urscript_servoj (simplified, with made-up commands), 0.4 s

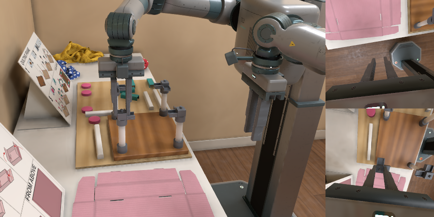R joints 102 -13 -102 60 -73 83 -19, 620 197 177, 1 0 -100, -100 1 -1, 27. L joints 85 95 -66 141 106 -102 47, 313 450 221, 0 0 -100, -2 -100 0, 31. Torso joints 694. Base. Camera 714 1100 640, -21 -87 -45, -97 22 4
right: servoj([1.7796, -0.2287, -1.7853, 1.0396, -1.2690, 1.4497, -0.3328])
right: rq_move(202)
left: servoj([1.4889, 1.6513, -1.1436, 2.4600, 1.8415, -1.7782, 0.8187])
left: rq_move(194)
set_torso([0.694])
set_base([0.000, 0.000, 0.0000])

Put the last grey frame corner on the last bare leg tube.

right: servoj([1.7751, -0.2314, -1.7873, 1.0346, -1.2717, 1.4475, -0.3349])
right: rq_move(255)
left: servoj([1.4882, 1.6504, -1.1445, 2.4582, 1.8404, -1.7780, 0.8177])
